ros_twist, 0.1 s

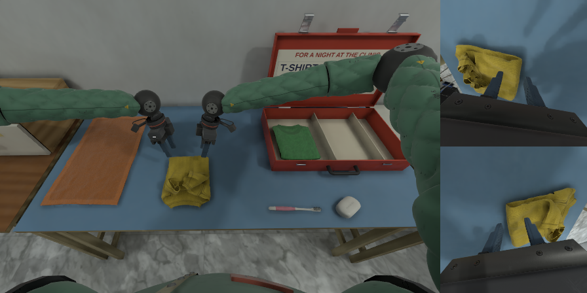R 625 68 75, -22 23 -95, -97 -14 19, 45. L 624 200 77, -22 -23 -95, 97 -12 -19, 44. Base. Head 0 50. Camera 141 3 683, 64 0 -77, 0 -100 0

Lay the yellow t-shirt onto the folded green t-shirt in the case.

right_twist: {linear: {x: -0.002, y: 0.007, z: -0.030}, angular: {x: -0.04, y: 0.04, z: -0.18}}
right_gripper: {position: 0.045}
left_twist: {linear: {x: 0.000, y: -0.006, z: -0.032}, angular: {x: 0.03, y: 0.05, z: 0.15}}
left_gripper: {position: 0.044}
cmd_vel: {linear: {x: 0.000, y: 0.000}, angular: {z: 0.00}}
head: {pan: 0.00, tilt: 0.00}
